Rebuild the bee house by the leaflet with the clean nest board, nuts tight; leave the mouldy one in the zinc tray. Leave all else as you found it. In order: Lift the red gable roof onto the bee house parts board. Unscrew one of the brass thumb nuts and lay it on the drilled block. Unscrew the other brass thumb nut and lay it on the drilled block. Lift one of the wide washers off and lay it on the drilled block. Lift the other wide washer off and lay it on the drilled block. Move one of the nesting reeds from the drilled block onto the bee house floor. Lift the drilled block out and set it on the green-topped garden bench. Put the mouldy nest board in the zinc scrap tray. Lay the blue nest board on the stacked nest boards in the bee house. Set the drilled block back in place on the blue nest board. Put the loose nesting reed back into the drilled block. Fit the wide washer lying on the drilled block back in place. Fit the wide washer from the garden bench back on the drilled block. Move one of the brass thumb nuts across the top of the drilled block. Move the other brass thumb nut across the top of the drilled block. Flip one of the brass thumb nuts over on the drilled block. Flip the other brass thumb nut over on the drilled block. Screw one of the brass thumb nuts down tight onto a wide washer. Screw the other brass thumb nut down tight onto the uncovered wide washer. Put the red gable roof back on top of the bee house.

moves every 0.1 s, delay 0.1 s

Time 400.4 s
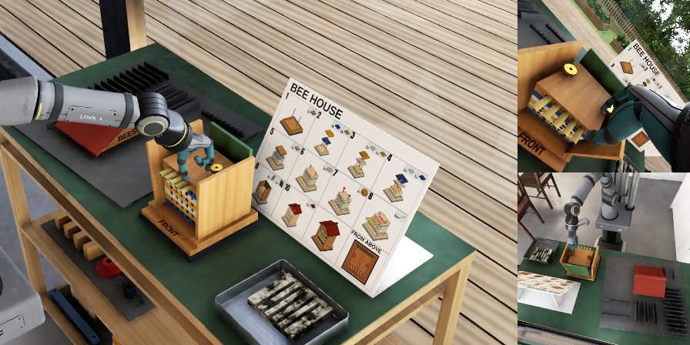C538 R476737562500600500577500564027t513511604i513565605m505536562e387671514

R519500504i500505500
R520500496i499507500
R518500487i498508500
R513500480i498506500
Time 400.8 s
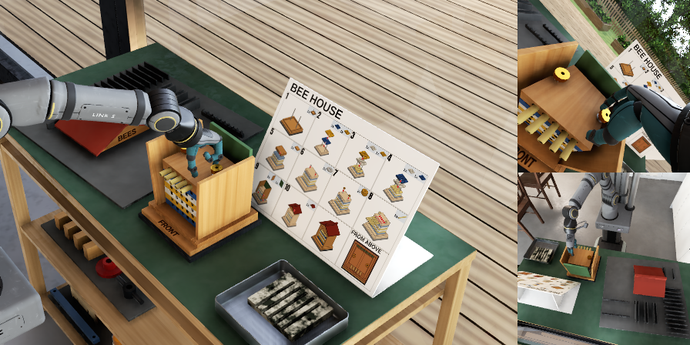C538 R481737564500600500576500565029t513511604i515568605m505536562e392673516

R503500478i498501500
R493499481i499497500
R487499488i499496500
R483500495i500496500
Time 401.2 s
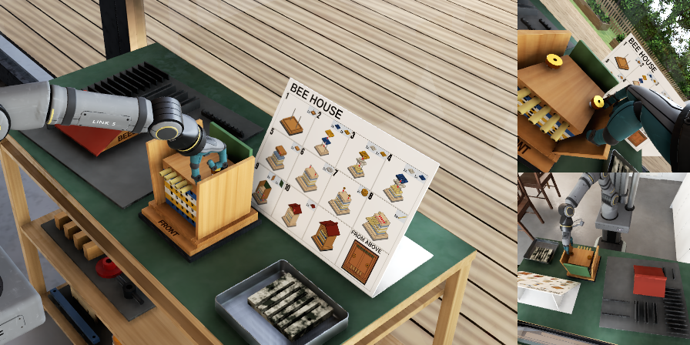C538 R482737557500600500577500564031t513511604i512572605m505536562e392673514

R483500504i500496500
R486500511i501497500
R492500517
R499501518i501500500
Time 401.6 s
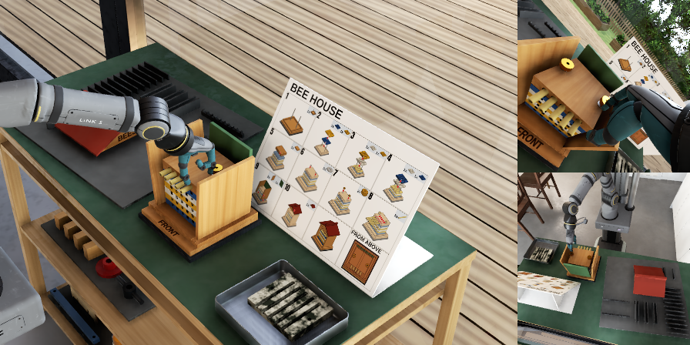C538 R476737558500600500577500564028t513511604i512567605m505536562e387671514

R508500516
R514500512
R519500504i500505500
R520500496i499507500
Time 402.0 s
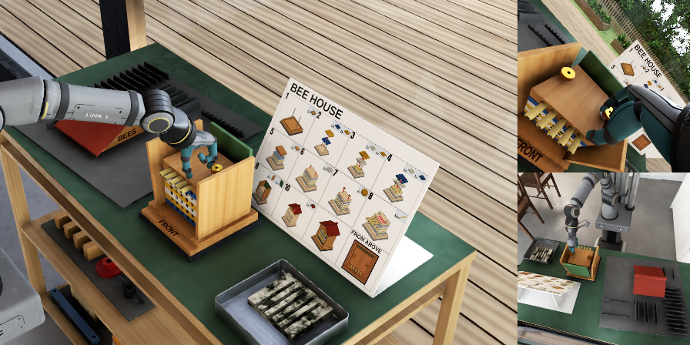C538 R478738564500600500577500564026t513511604i514563605m505536562e389672516

R517500487
R513500480i498505500
R503500478i497500500
R494499481i498497500
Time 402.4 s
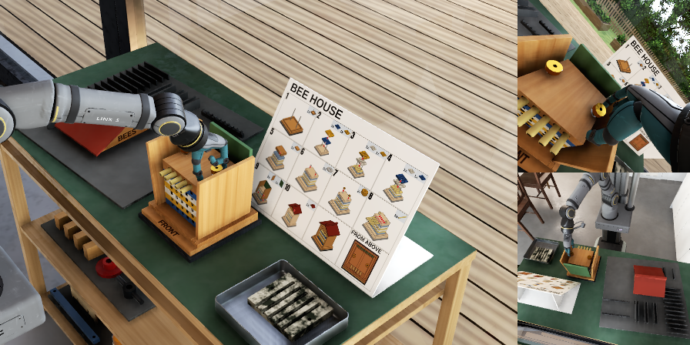C538 R483738560500600500577500564031t513511604i513573605m505536562e393674516

R486499488i499496500
R483500495i500496500
R483500504
R486499511i501497500
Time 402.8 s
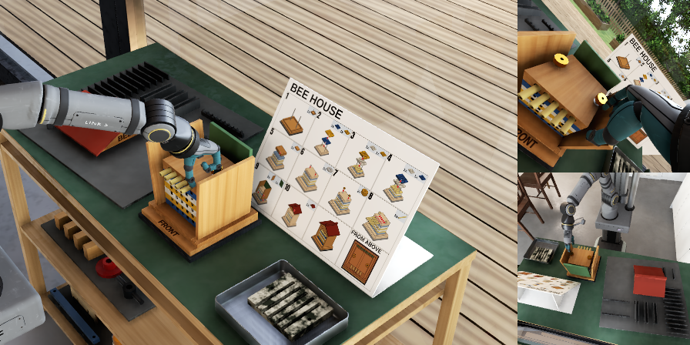C538 R479738556500600500577500564029t513511604i511569605m505536562e389672513

R492499517i501499500
R499500518
R508501516
R514501512
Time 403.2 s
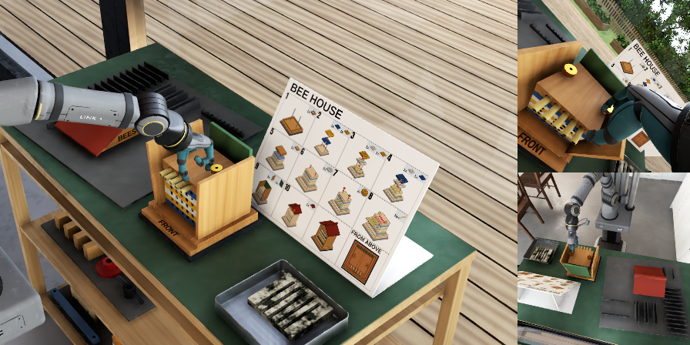C538 R476738562500600500577500564027t513511604i512565605m505536562e387671514

R519500504i500504501
R520500496i500507501
R517500487i499507501
R512500480i498505500
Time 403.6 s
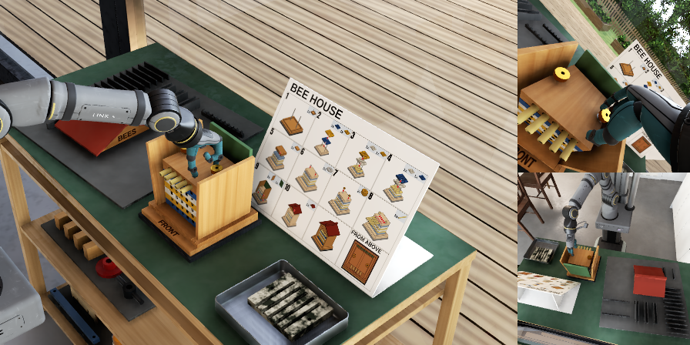C538 R481738564500600500576500565029t513511604i515569606m505536562e392673516

R503500478
R495500480i498497500
Ri499495500
R496500494i500495500
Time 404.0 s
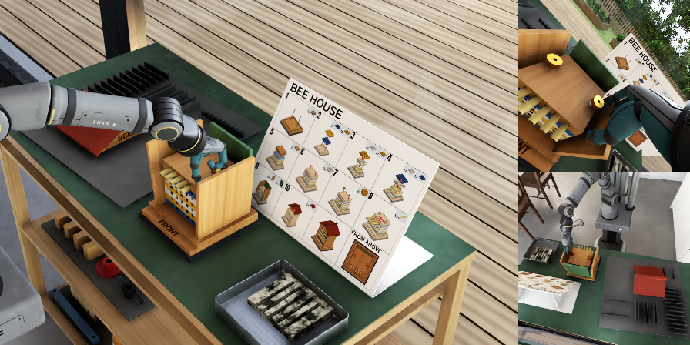C538 R482738557500600500577500564031t513511604i512572606m505536562e392673514

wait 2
Ri501499500
R499499500
R493500500
R487500501
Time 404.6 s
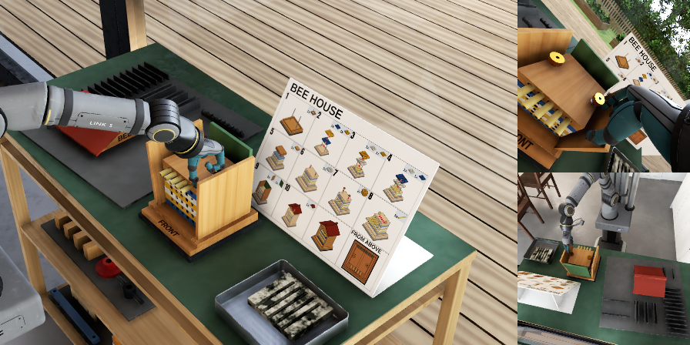C538 R481738556500600500577500564029t513511604i513568606m505536562e391673514

R484500506
R486499512
R492499517
R499500518
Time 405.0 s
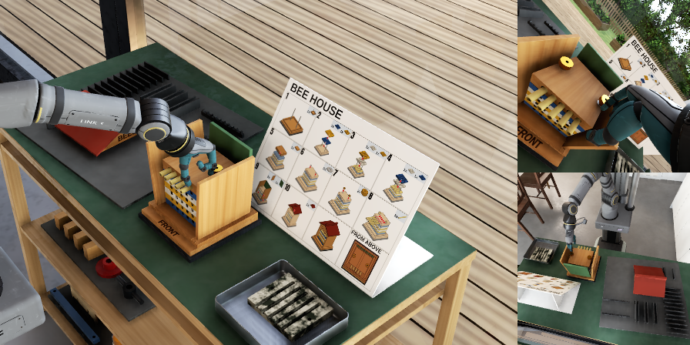C538 R477738558500600500577500564028t513511604i513567605m505536562e387671513

R508501515
R514501511
R518500504
R520500496i499505500
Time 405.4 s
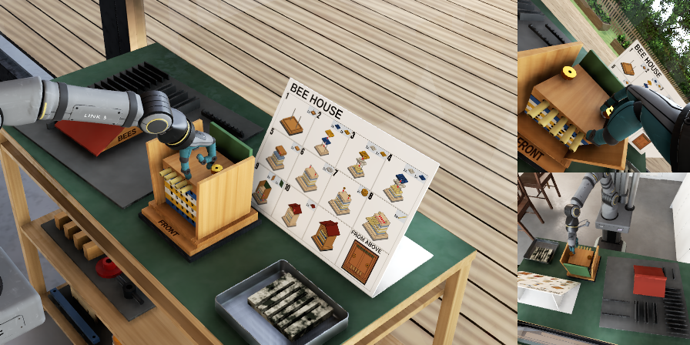C538 R477738563500600500577500564027t513511604i514564605m505536562e389672515

R517500487i498506500
R513500480
R503500478
R494499481
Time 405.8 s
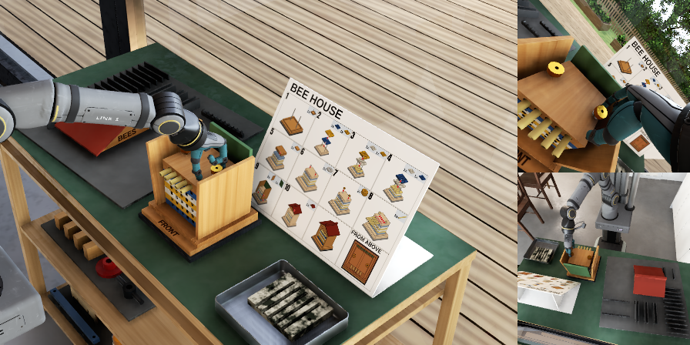C538 R483738562500600500577500564031t513511604i513573605m505536562e393674515

R486499488i499496499
R482500495
R483500504i500496500
R486500511
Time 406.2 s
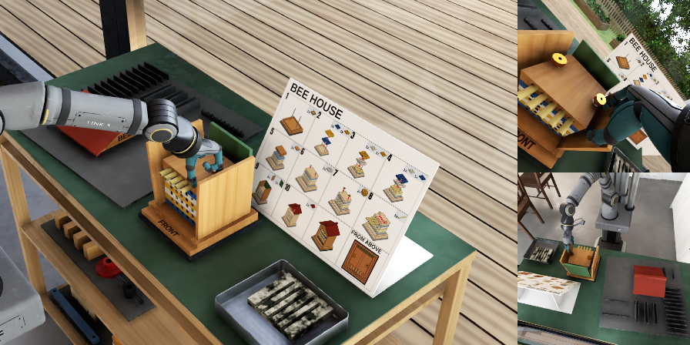C538 R479738556500600500577500564029t513511604i511569605m505536562e389672513

R493500516i501500501
R499500518
R508500516i501501500
R514500513i501503500
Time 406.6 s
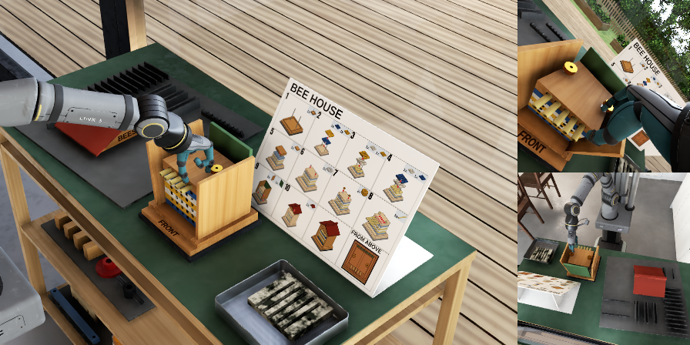C538 R476738561500600500577500564027t513511604i512565605m505536562e387671514

R519500505i501505500
R520500496i500507500
R517500487i499508500
R512500480i498506500
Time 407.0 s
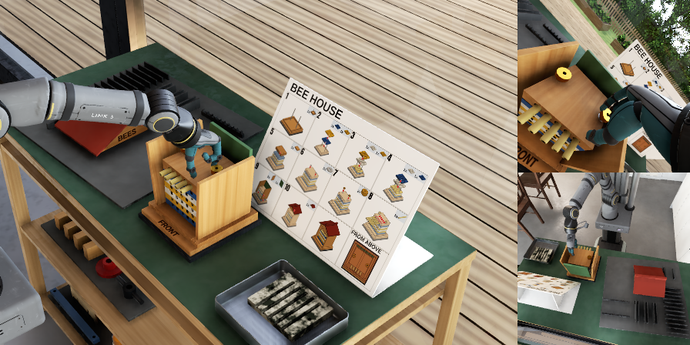C538 R480738564499600500576500564027t513511604i515565605m505536562e392673516

R503500479
R494500481i498497500
R487500488i499496500
R482500495i499494500
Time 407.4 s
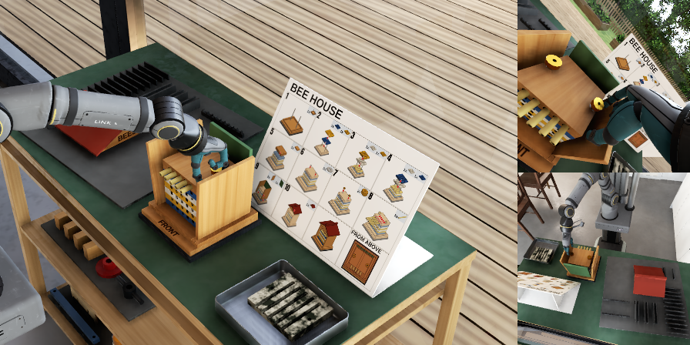C538 R482738558500600500577500564032t513511604i512574605m505536562e392673514

R483499504i500494500
R485499511
R492500517i502497500
R499501518i501500500
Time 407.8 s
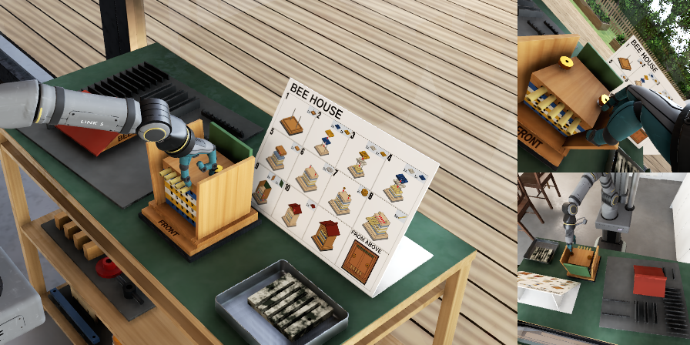C538 R477738558500600500577500564028t513511604i511567605m505536562e387671513

R508500516
R514500512
R518500504i500503500
R519500497i499506501
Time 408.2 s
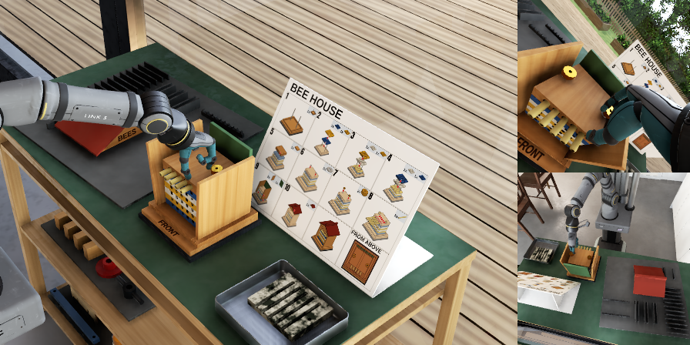C538 R477738564500600500577500564026t513511604i513563605m505536562e390672515

R515500493i499507501
hold
Ri498501500
hold
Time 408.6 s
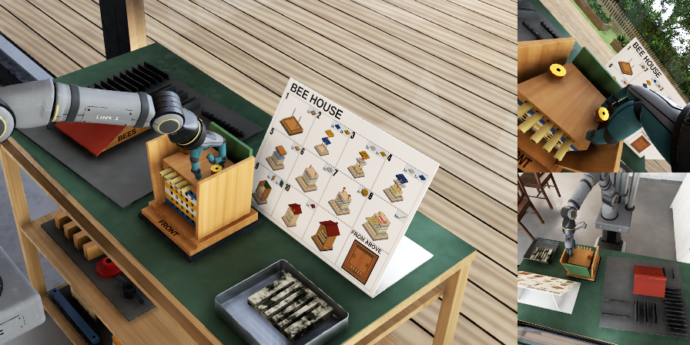C538 R482738563500600500577500564030t513511604i513571606m505536562e393674516

Ri499497499
hold
Ri500495499
R501499499i500495500
R502498493i500495500
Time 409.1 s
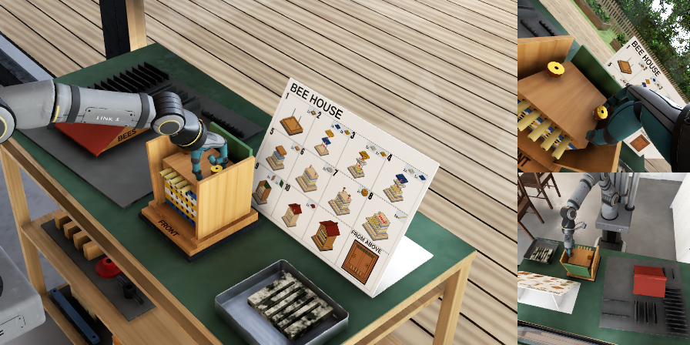C538 R483738563500600500577500564030t513511604i512571605m505536562e393674516

R502498487i501494500
R498498483
R492499483i501493500
R486499488i501492500
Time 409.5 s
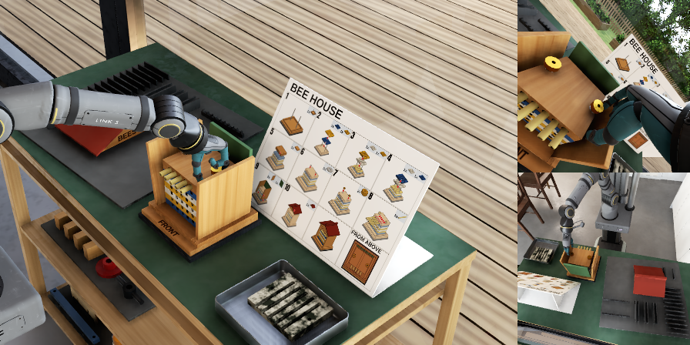C538 R483738559500600500577500564030t513511604i512571605m505536562e393674515

R482500495i501492500
R482500505
R486500511i500502500
R492500516i500504500
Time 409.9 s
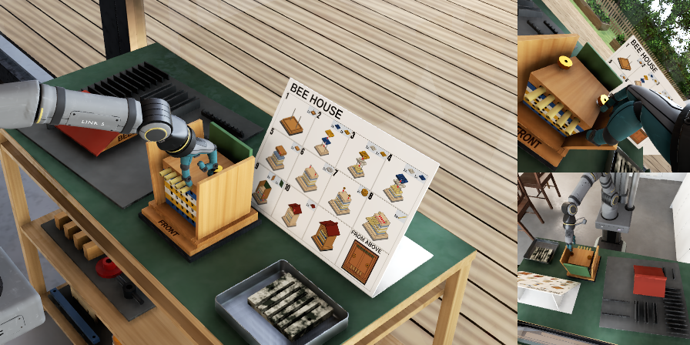C538 R477738558500600500577500564026t513511604i513563605m505536562e388671513

R499500518
R508500516
R514500512
R518500504
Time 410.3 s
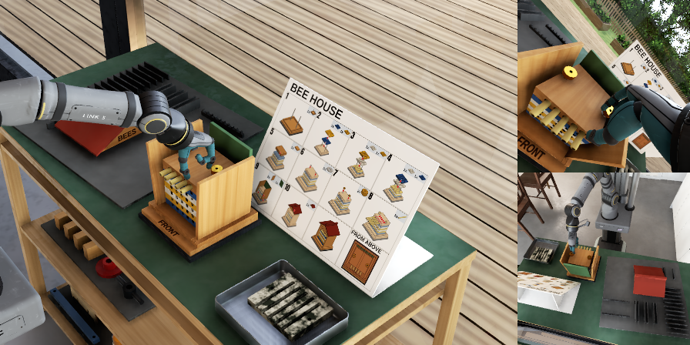C538 R477738563500600500577500564028t513511604i513566605m505536562e388672515

R519500496
R516500487i499504500
R512500481
R502500478i498500500
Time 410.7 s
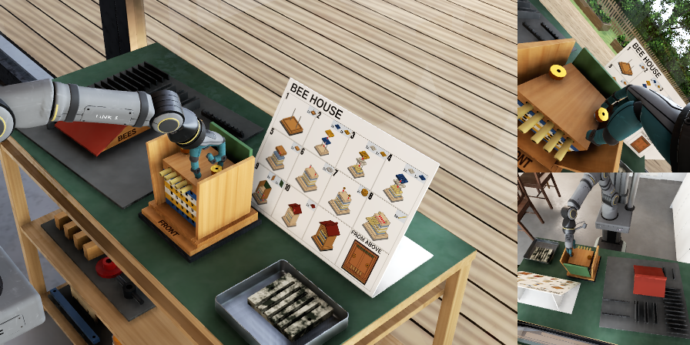C538 R482738563500600500577500564030t513511604i514571605m505536562e393674516

R494500481i498496500
R486499487i499494501
R482500494i500493501
R482499504i501493501
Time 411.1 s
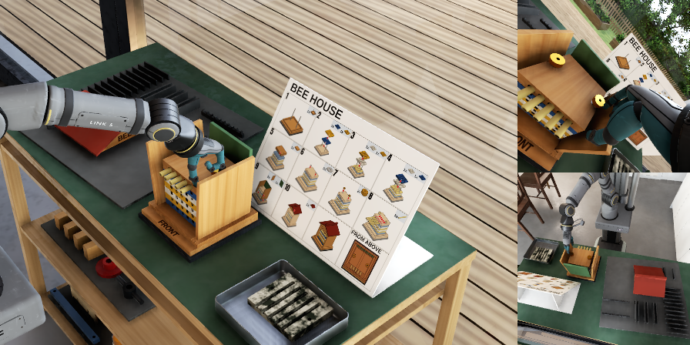C538 R480738557500600500577500564030t513511604i511570605m505536562e391673513

R485500511
R492500517i501498500
R499500518i501501499
R508500516i501502499
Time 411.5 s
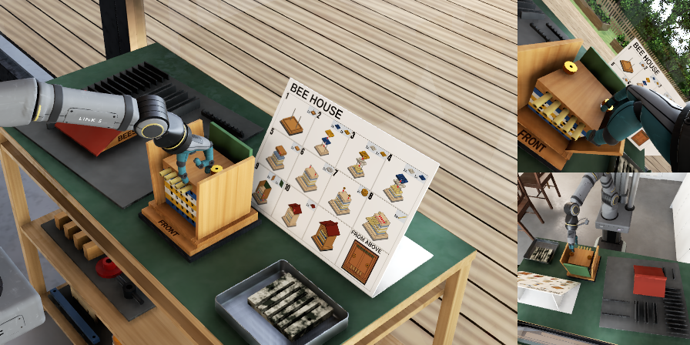C538 R476738560500600500577500564027t513511604i512565606m505536562e387671513

R514500512
R517500504i500502500
R519500496
R516500487i499504500
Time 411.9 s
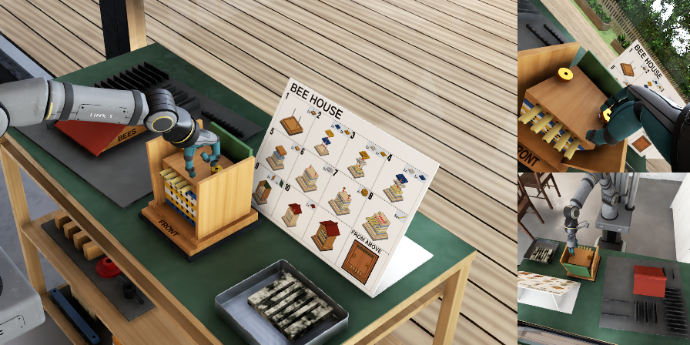C538 R479738565500600500577500564027t513511604i514565605m505536562e391673516

R512500481i498503500
R502500478i498500500
R494500481i498496500
R486500487i499494500
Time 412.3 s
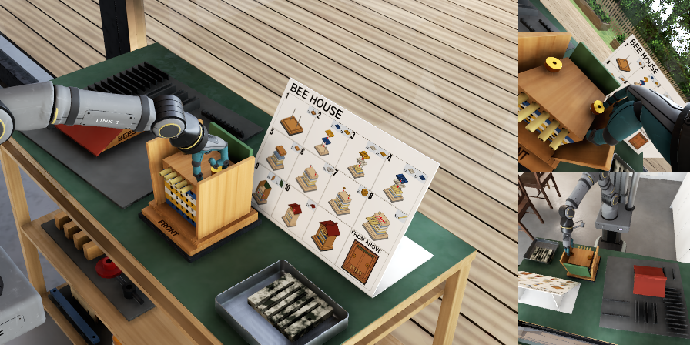C538 R483738559500600500577500564031t513511604i512574605m505536562e393674514

R482500494i500493500
R481499504i502493500
R485499511
R491500518i502497500
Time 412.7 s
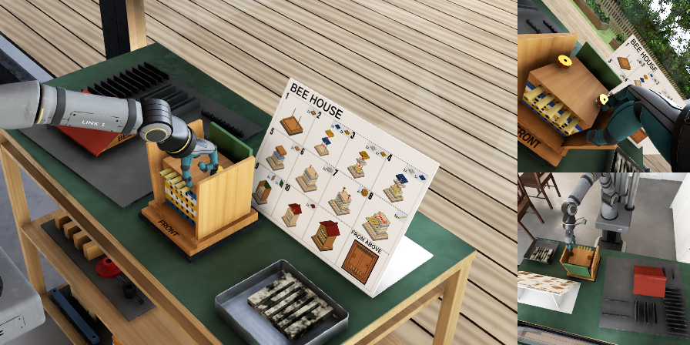C538 R477738557500600500577500564028t513511604i511567605m505536562e388671513

R499500518i501500500
R508500516i500502500
R514500511
R518500503
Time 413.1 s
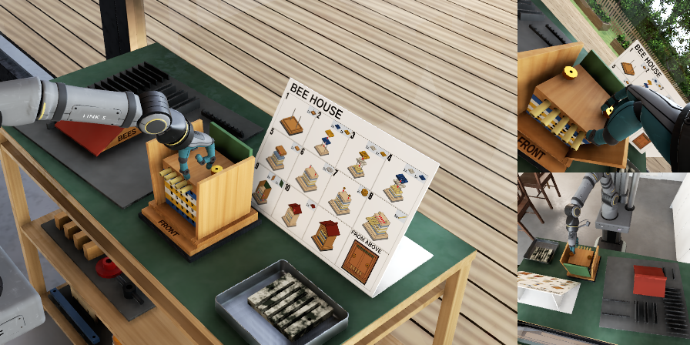C538 R477738563500600500577500564027t513511604i513566605m505536562e388672514

R518500497t500503500i500497500
R516501496t500505500i499496500
R512501497
R509502499t500505500i499500500
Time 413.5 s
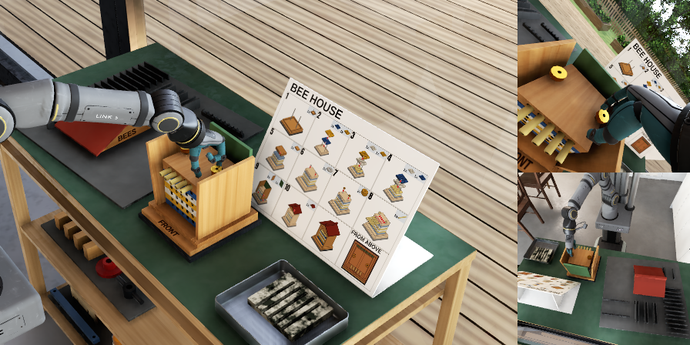C538 R482738564500600500577500564025t513514604i514566605m505536562e393674516

R506501501t500500501i499499500
R505501503t500503500i500496500m500500499
R505501504500498500500t501508499i501490499m500500498
R503501503500485500500t501513497i501487498m500500497
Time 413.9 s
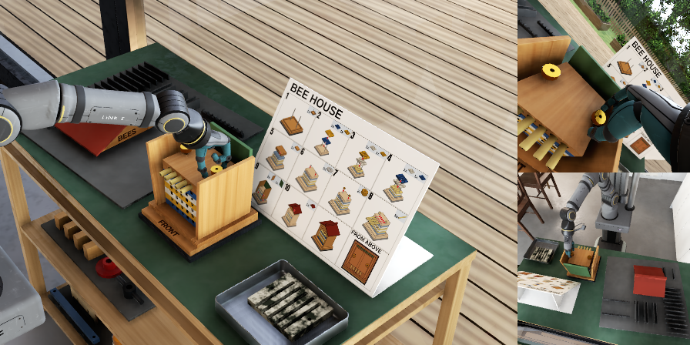C538 R484738565500600500577500564021t513517605i513563605m506536562e395675516

R502501502500469500500t500501500i500499500m500500501
R501499500500452500500t499496501e534521481
R501499500501443500500t499494501
R501499499501442500500
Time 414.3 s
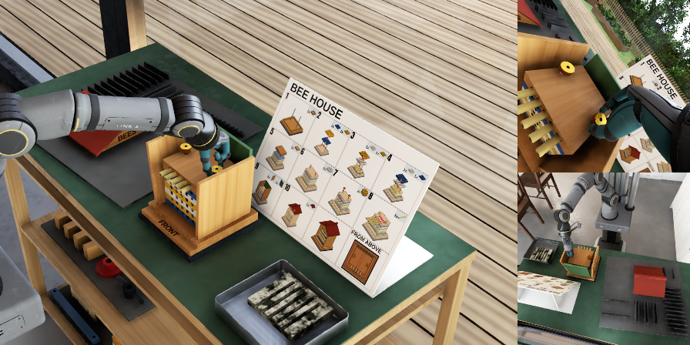C538 R485739566500600499547501588015t513520604i513560605m506536562e402679514

R501500499501447500500t500503500i500499500
R500500499501465500500t500506500i500496500
hold
Rt500502500i500496500
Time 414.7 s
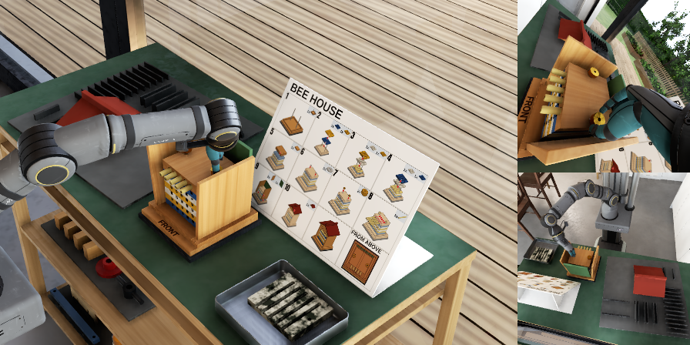C538 R485739565500600500492500600013t513521605i513559605m506536562e416693512

Rt500499500i500496500
R500500501t500503499i500498500
Rt501509498i501494499m500500498
Rt501514496i501491497m500500497
Ri501491497
Rt501513497i501490497m500500497
R500499501500503500500m500500497
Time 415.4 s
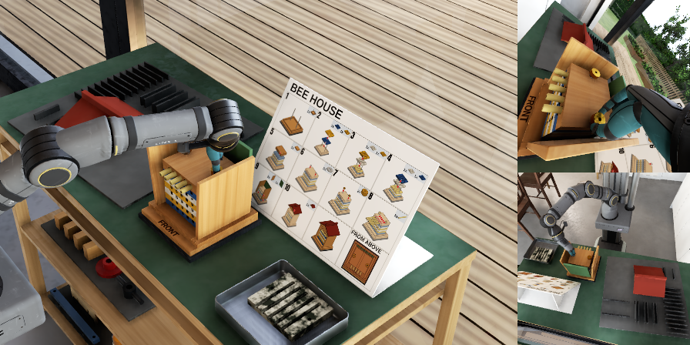C538 R485739565500600500491500600010t512523604i513555605m506536560e417694513

R500499501500517500500
R500499501500533500500m500500497
R500500500499551500500
R500500500499561500500
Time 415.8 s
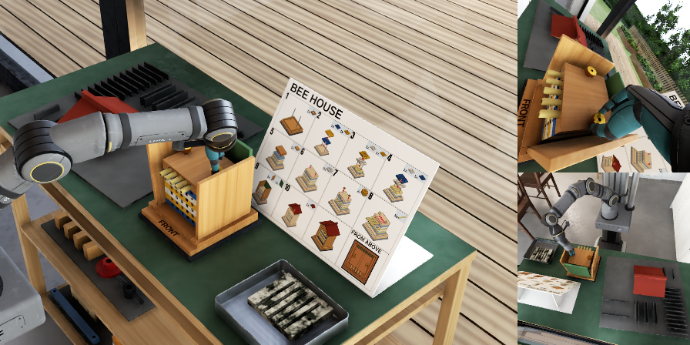C538 R485739565500600500508500600010t512523605i513554605m506536557e413689511

R500500500499566500500m500500498
R500500499500567500500
R500500499500565499500
R500500499500564499500
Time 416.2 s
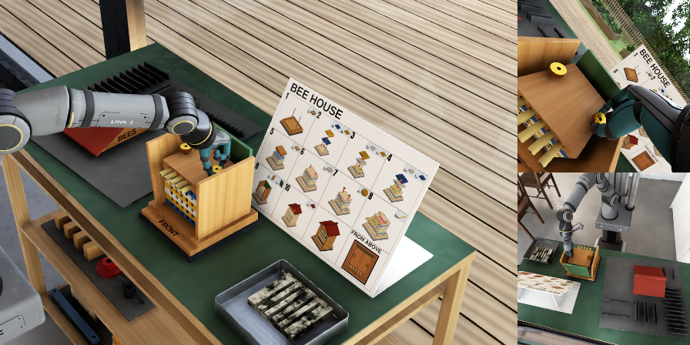C538 R485739566499600499574501567009t512524604i513555605m506536554e398676516

R500500500499564499500t503511497m500501499
R501500499499565499500t502509497i501489497
R501499499498550499500t501504499i501495499
R501499499498529499500t499499500i500499500m500499501
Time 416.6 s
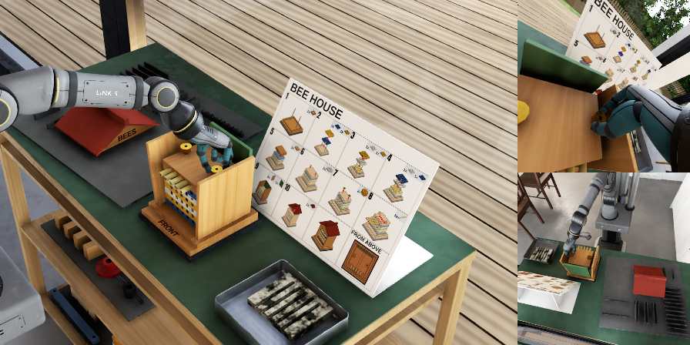C538 R485739566499600501600502497009t513526604i513557605m506537553e391676528

Rt499499500i500501500
R500500499499501500500t499498500i500502500
R500500499500484500500t500498500i500502500
R500500500500462500500t499497500i500503500
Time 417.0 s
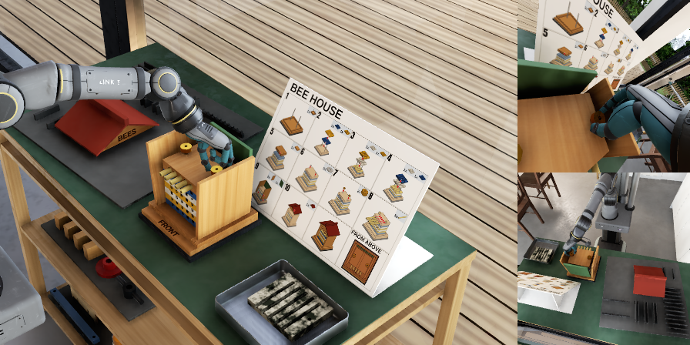C538 R485739565500600500596500472012t512523604i513558605m506536554e392678533

R500500499500446500500t500498500
R500499499500439500500t500497500i500501500m500500503
R501499499501437500500m500500505
R502498500501436500500i500499500m500500505
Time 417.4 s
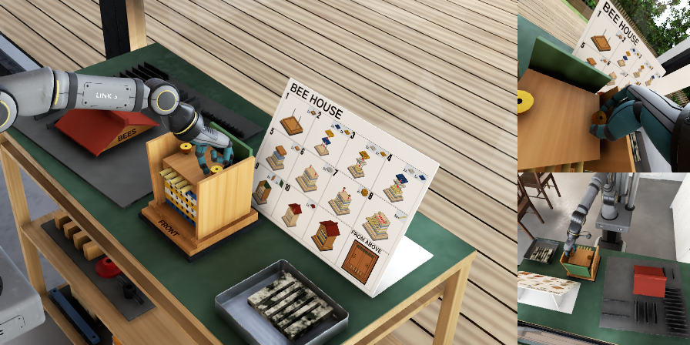C538 R485739565499600499597502524015t512521604i513561605m506536554e392675524

R502498500502435500500m500500505
R501498500502435500500t501499500
R501498500503434500500m500501503
R501498500502434500500t501500500
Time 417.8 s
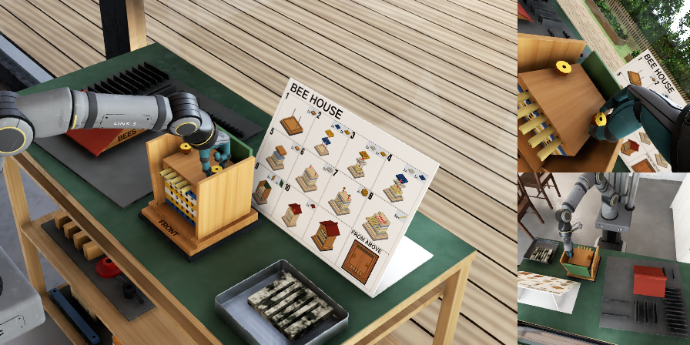C538 R485739565499600498553502585016t512519604i513560605m506536561e403679513

R501500499502448500500t500505500i500495500
R500501499501470501500
Ri500495500
Rt500501500i500499500
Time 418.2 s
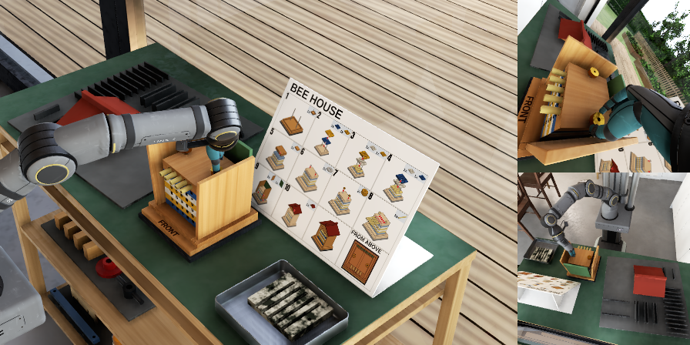C538 R485739565500600500491500600013t513521604i513557605m506537562e417693513

R500500500t501505499i501495499m500500499
R500500500500501500500t501510497i501490497m500500497
Rt501512497i501489497
Rt501513497i502488497m500500497
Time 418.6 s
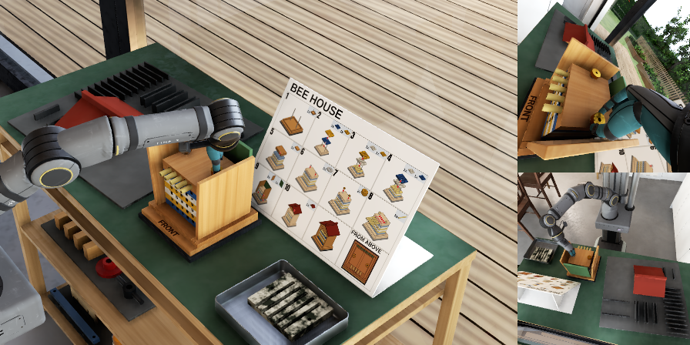C538 R485739565500600500489500599011t513523604i513555605m506537561e418694513

Rt501512497m500500497
hold
R500500500500510500500m500500497
R500500500500526500500
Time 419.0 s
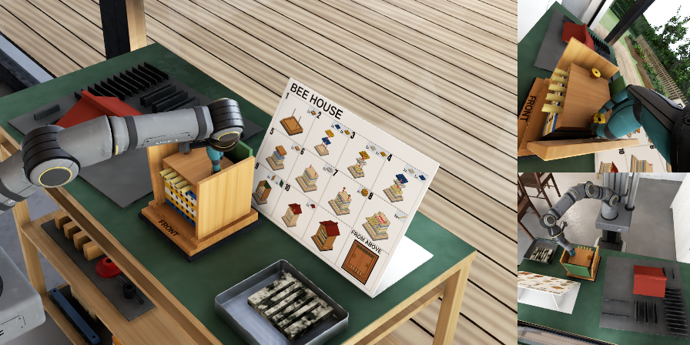C538 R485739565500600500490500600010t513523604i514554605m506537557e417694513

R500499500500545500500
R500500500500558500500m500500498
R500500500499565500500
R500500499499566500500
